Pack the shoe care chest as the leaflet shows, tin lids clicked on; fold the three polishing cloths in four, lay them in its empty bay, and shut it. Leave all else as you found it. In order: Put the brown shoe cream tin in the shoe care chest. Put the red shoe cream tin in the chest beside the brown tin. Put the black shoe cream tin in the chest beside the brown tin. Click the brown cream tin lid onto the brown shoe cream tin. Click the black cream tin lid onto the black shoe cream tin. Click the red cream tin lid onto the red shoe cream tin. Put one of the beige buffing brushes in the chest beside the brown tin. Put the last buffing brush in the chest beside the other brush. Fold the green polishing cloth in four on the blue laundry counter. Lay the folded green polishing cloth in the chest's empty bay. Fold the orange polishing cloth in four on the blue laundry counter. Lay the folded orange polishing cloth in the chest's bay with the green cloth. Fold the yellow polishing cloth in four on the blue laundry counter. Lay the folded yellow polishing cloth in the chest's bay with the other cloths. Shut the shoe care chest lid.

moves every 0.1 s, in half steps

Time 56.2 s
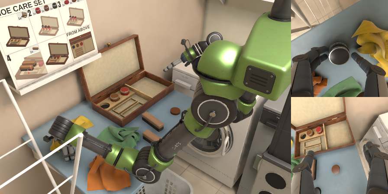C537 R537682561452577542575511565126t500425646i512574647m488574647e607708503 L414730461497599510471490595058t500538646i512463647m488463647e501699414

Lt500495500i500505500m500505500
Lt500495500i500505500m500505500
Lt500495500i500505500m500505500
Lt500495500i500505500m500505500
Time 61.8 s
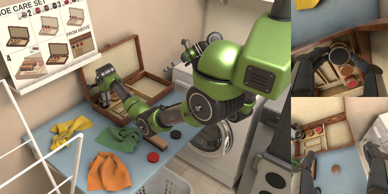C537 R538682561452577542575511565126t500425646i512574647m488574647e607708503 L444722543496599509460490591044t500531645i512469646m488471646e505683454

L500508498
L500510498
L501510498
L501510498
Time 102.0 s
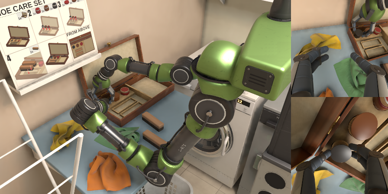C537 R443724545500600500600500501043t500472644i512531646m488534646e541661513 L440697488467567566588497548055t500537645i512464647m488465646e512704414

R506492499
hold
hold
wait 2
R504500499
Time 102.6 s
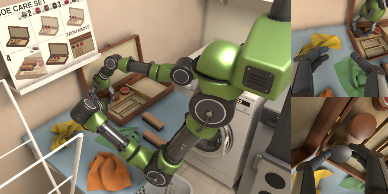C537 R443723545500600500600500501043t500472644i512531646m488534646e541662513 L440697488467567566588497548055t500537645i512464647m488465646e512704414

R504502499
R504504499
R506504499
R506504499
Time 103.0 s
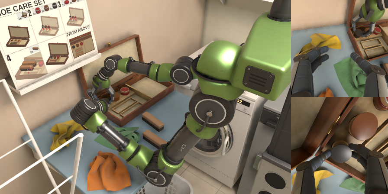C537 R442724545500600500600500501043t500472644i512531646m488534646e541661513 L440697488467567566588497548055t500537645i512464647m488465646e512704414

hold
hold
hold
Rt500516495i500486497m500485497
Rt500501500i500499500m500499500
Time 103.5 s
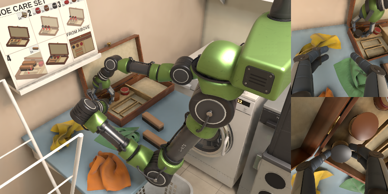C537 R442725545500600500600500501044t500471644i512531646m488534646e541661513 L440697488467567566588497548055t500537645i512464647m488465646e512704414

Rt500499500i500501500m500501500
Rt500498500i500503500m500503500
Rt500498500i500504500m500504500
R504498499t500497500i500504500m500504500
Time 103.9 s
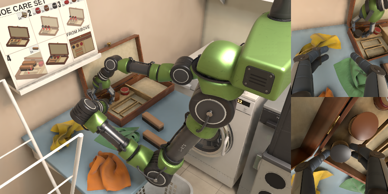C537 R443725544500600500600500501050t500468644i512533646m488537646e541661513 L440697488467567566588497548055t500537645i512464647m488465646e512704414

Rm500502500
Rm500499500
Rt500497500
Rt500497501i500501500m500499500
Rt500497501
Rt500498501i500501501
Rt500498501i500501501
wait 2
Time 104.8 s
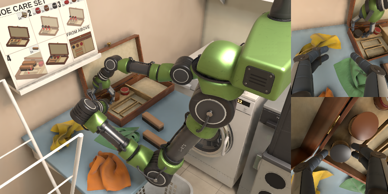C537 R443725544500600500600500501058t500462645i512537647m488538646e541661513 L440697488467567566588497548055t500537645i512464647m488465646e512704414

R504494499 L510500498500496498500t500505501i500495500m500494501
R504490499 L517502492497492495500
R506482499 L532504486496486491500t500504500
R510476498 L542506480492478485500m500498500
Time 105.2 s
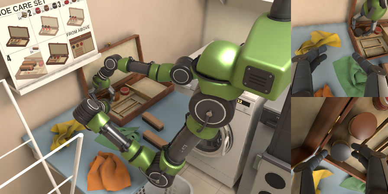C537 R443723544501600500600499501059t500461646i512537647m488538646e541661513 L442698486466570563585495552064t500541646i512460647m488460647e514705413

R523468494500498502500 L555508472491472481500
R539464493503498503500 L562510469489466478500
R563466489506496507500 L568510467488464476500
R583468486509494510500 L570512467488464474500
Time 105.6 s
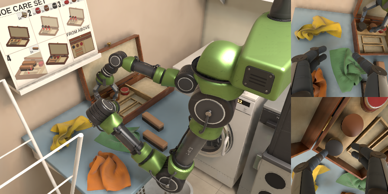C537 R449718543498600502600502503059t500461646i512537647m488538646e546671512 L452700481464578552572488568065t500542645i512460647m488460647e523708411

R602472490511488512500 L568512465488464474500
R612474496513482513500 L568512465488464474500
R612476506515476513500 L566512466488464474500
R607478518517470512500 L568512465488464476500
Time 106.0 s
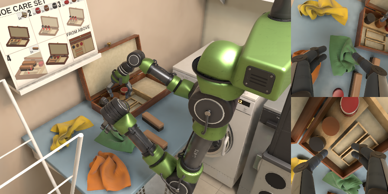C537 R466713543489599510599510514059t500461646i512537647m488538646e562688508 L463702475467586539554484582065t500542645i512460647m488460647e532710408

R599480528519468512500 L566512466488464476500
R592482534521466511500 L566512466488464476500
R593482535522464513500 L564512466488464476500
R593480535522464513500 L562512467488466476500
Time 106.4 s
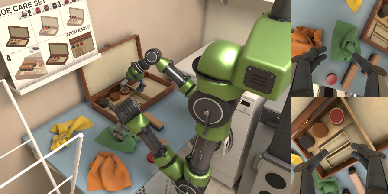C537 R482710549478596518593514534059t500461646i512537647m488538646e576697507 L474705469473593526534484593065t500542645i512460647m488460647e540711404

R593480535520464514500 L562512467488466476500
R591480536519464512500 L564512466488464476500
R591482536521464511500 L564514466488464474500
R593482537522464513500 L564514466488464476500
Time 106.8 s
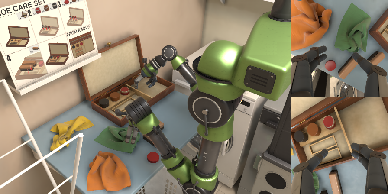C537 R496707555467591524582516555059t500461646i512537647m488538646e587703507 L485707463482597515512487598065t500542645i512460647m488460647e546711400

R595482537522462513500 L562518467488466476500
R595480537522462513500 L560522469489468478500
R593480535522464513500 L556532476490474482500
R589480536520464514500 L553540481490478486500
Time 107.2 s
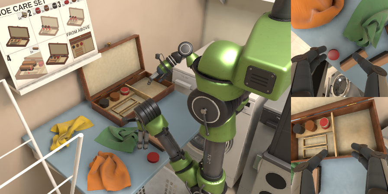C537 R512704562454585526567514573059t500461646i512537647m488538646e597706506 L495712458492599506493493599065t500542645i512460647m488460647e552711395

R591482536520464514500 L550548486491482490500
R591482536521464511500 L549550488493484489500
R584484533519468512500 L545550491494486491500
R572486528517472510500 L539546491494488493500
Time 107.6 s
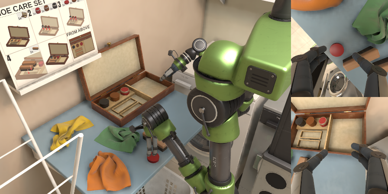C537 R526701568442578525550509586059t500461646i512537647m488538646e604707507 L503720457498600502483498599065t500542645i512460647m488460647e559710388

R555488522512478507500 L529536493495490495500
R539490515509484504500 L521526495497494497500
R522494507 L512512497500496498500
R511496502502496501500
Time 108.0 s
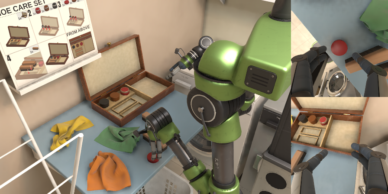C537 R532699570438575524542506591059t500461646i512537647m488538646e606707509 L506724456500600500480500598065t500542645i512460647m488460647e562708383

R504498499 L501500498
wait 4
R500500498
R498500499
hold
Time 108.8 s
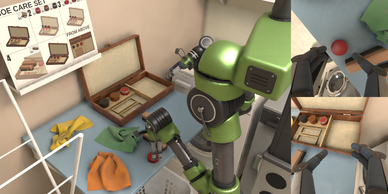C537 R532699571437574524542506591059t500461646i512537647m488538646e606707509 L506724456500600500479500598065t500542645i512460647m488460647e562708383

hold
hold
hold
L501504498
L500510498
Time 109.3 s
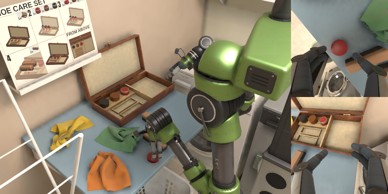C537 R532700571437574524542506591059t500461646i512537647m488538646e606707509 L506725456500600500479500598065t500542645i512460647m488460647e562708383

L500514498
L500514498
L501514498
L501514498
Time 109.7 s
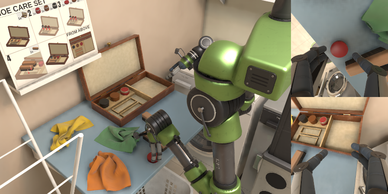C537 R532700571437574524542506591059t500461646i512537647m488538646e606707509 L506727456500600500479500598065t500542645i512460647m488460647e563708382

L501514498
L500514498
L500514498
L500514498
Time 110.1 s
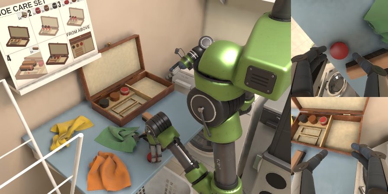C537 R532700571437574524542506591059t500461646i512537647m488538646e606707509 L506730456500600500479500598065t500542645i512460647m488460647e564708381

L500514498
L500514498500500498500
L500514498
L501512498
